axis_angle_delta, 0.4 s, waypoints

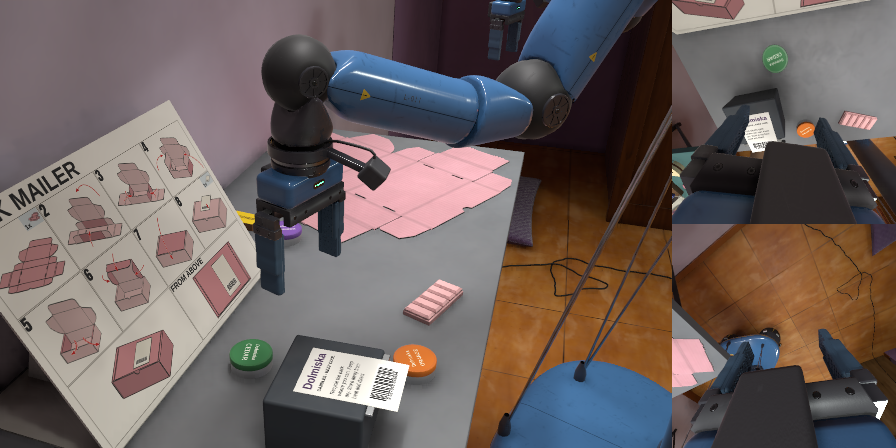R 555 -414 167, 0 0 -100, 0 -100 0, 94. L 311 675 166, 0 0 -100, 0 -100 0, 94. Base. Camera -116 1183 575, 53 -71 -47, -80 -60 1

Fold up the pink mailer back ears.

right position: -0.3 1.1 -0.2; rotation: 0.00 0.07 -1.00 0.5; gripper: 5.4
left position: 0.6 -1.2 -0.2; rotation: -0.01 0.07 -1.00 0.5; gripper: 5.4
base: 0.0 0.0 0.0
